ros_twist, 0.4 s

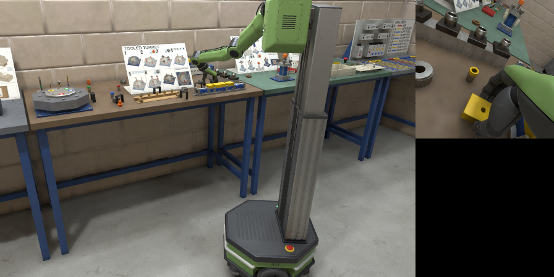R 376 -608 882, 5 -10 -99, -89 -46 0, 38, tips 15 19 124, 24 71 125, 6 72 125, -10 40 66. Base. Camera 339 1553 1472, 2 -91 -41, -100 -3 3

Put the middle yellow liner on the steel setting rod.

twist: {linear: {x: 0.000, y: -0.001, z: 0.019}, angular: {x: 0.00, y: 0.03, z: 0.00}}
gripper: {position: 0.019}
thumb: {thumb_x: 0.005, thumb_y: 0.063, thumb_z: -0.020}
index: {index_x: -0.003, index_y: -0.034, index_z: -0.008}
middle: {middle_x: -0.003, middle_y: -0.036, middle_z: -0.013}
ring: {ring_x: 0.000, ring_y: 0.000, ring_z: -0.011}
cmd_vel: {linear: {x: 0.000, y: 0.000}, angular: {z: 0.000}}
